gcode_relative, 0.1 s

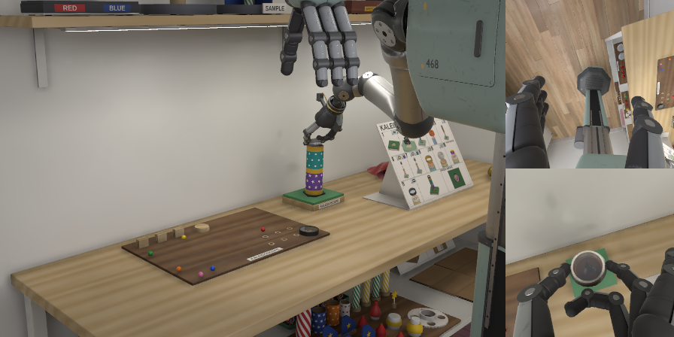R -80 -872 217, 6 -61 -79, -99 -12 1, 52, tips 0 -38 145, 23 104 128, 0 32 147, -23 -22 98. L 475 100 552, 0 0 -100, 0 -100 0, 126, tips 0 76 145, 23 -74 147, 0 -74 147, -23 -74 147. Base. Camera 894 872 634, -38 -89 -25, -92 39 0

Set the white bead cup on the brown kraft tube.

T1 G91 G1 X0.2 Y-1.1 Z-0.6 A-0.3 B-0.3 C0.0 S37.3
